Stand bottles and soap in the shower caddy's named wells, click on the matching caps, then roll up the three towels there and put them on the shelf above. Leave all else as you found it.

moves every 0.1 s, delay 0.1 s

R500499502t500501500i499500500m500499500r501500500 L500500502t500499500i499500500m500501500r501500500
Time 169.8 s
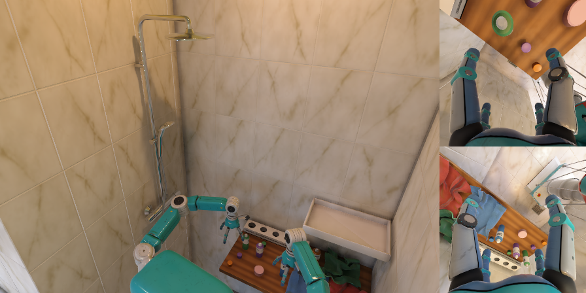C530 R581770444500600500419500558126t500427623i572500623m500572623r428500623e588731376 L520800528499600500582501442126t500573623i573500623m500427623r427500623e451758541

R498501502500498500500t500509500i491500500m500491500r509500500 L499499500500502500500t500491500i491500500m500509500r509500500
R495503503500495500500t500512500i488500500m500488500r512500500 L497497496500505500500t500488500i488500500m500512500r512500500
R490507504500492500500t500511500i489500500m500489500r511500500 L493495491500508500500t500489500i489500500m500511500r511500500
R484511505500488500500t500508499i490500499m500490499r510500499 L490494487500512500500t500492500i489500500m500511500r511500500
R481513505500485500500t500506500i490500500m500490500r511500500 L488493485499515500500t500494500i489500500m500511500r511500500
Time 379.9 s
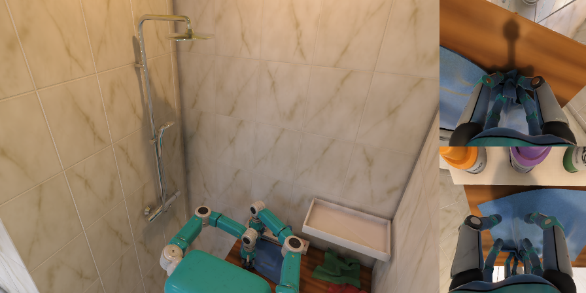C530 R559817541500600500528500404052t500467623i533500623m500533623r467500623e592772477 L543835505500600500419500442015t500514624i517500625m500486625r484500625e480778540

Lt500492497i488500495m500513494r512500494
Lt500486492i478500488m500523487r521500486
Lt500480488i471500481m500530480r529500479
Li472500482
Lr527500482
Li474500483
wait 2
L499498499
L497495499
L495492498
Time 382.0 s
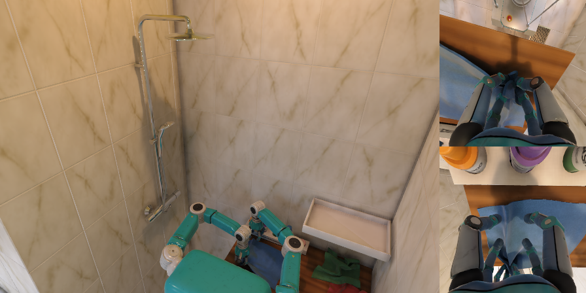C530 R559817541500600500528500404052t500467623i533500623m500533623r467500623e592772477 L532828504500600500412500452009t500510623i514500623m500488624r489500623e472775544

L488501498500508501500
L488503498500507500500
L490505498500506500500
L492508499500504500500
L493509499500503500500
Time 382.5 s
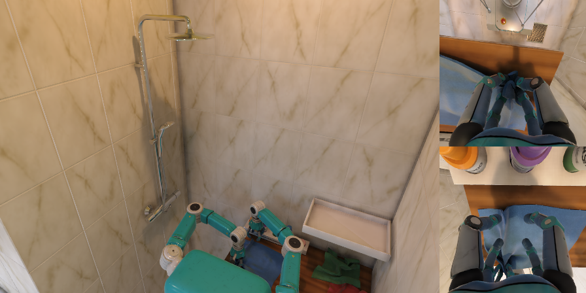C530 R559817541500600500528500404052t500467623i533500623m500533623r467500623e592772477 L527831503500600500407500462009t500510623i514500623m500487624r489500623e468776545

L494507499
L497504499501501500500
L499501499501501500500
hold
L499499499
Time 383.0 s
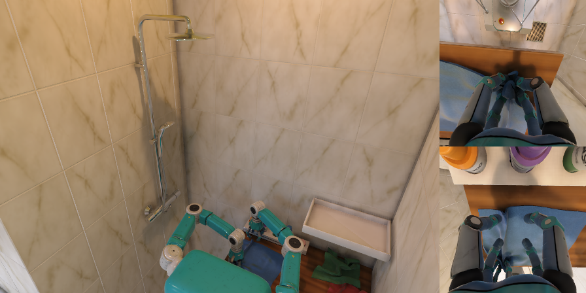C530 R559817541500600500528500404052t500467623i533500623m500533623r467500623e592772477 L525834503500600500407500464009t500510623i514500623m500487624r489500623e467778545

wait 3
L500499499
L500500499
L500502499
L501502499
L501502499
hold
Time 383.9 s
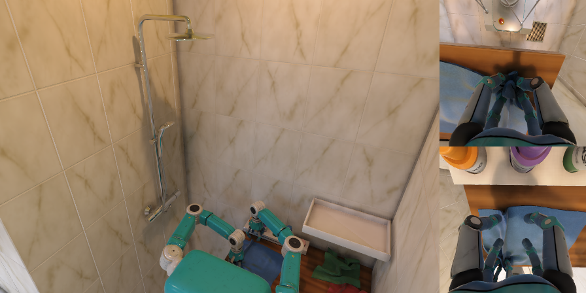C530 R559817541500600500528500404052t500467623i533500623m500533623r467500623e592772477 L526835503500600500407500464009t500510623i514500623m500487624r489500623e467779545

L500501499
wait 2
Lt500484490i475500484m500528482r525500483
Lt500495495i487500491m500515490r512500491
Lt500518501i512500500m500488499r486500500
Lt500529501i530500500m500469499r467500500
L500500499t500534501i533500500m500465499r464500500
Lt500523500m500474500r466500499
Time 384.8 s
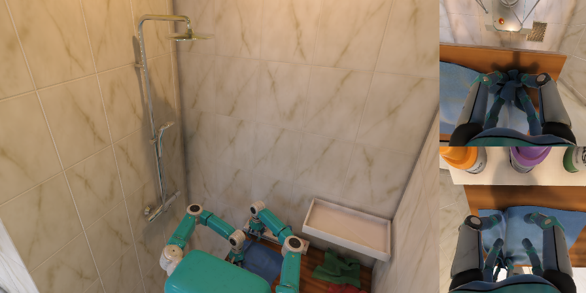C530 R559817541500600500528500404052t500467623i533500623m500533623r467500623e592772477 L526835503500600500407500464046t500531624i530500624m500471623r473500623e468779545

Lt500510499i511500499m500488499r475500497
Li503500500m500496500r483500497
Lm500499500
Lr500500501
Lr509500502
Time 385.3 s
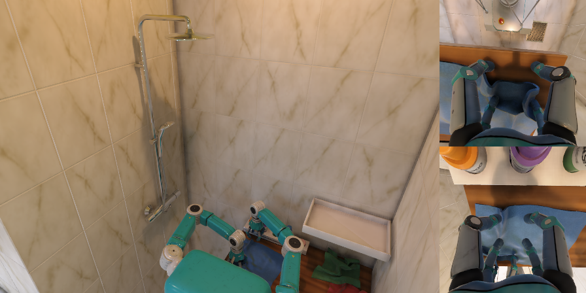C530 R559817541500600500528500404052t500467623i533500623m500533623r467500623e592772477 L526835503500600501407500464079t500547623i547500623m500454623r442500620e468779545

L501499499r511500502
Lr509500502
L501499499r506500501
Lr505500501
hold
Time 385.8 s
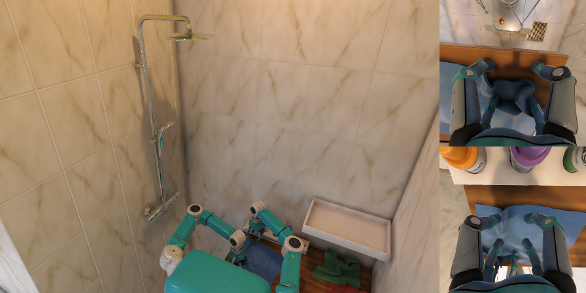C530 R559817541500600500528500404052t500467623i533500623m500533623r467500623e592772477 L526835503500600501407500464079t500547623i547500623m500454623r452500623e468779545

L501499499
Lr503500500
hold
L500499499r502500500
Lr501500500
L501499499
hold
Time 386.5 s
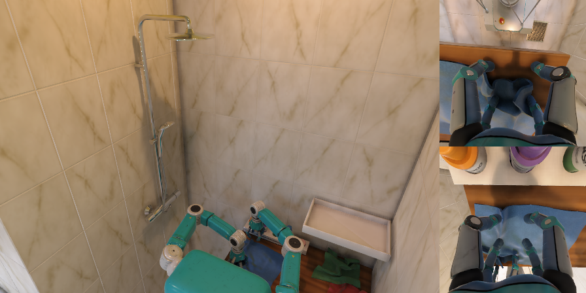C530 R559817541500600500528500404052t500467623i533500623m500533623r467500623e592772477 L527835503500600501407500464079t500547623i547500623m500454623r455500623e469779545

L501499499r500500501
hold
Lr499500500
L500499499
L501500499
hold
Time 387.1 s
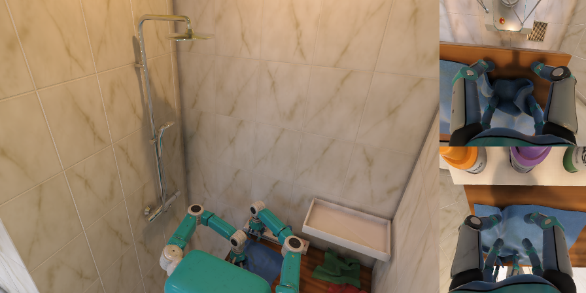C530 R559817541500600500528500404052t500467623i533500623m500533623r467500623e592772477 L527835502500600501407500464079t500547623i547500623m500454623r454500623e469779545

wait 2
Lr499500500
L500499499
hold
L500497499
L500495499
L500491500500502500500
L499487500500503500500
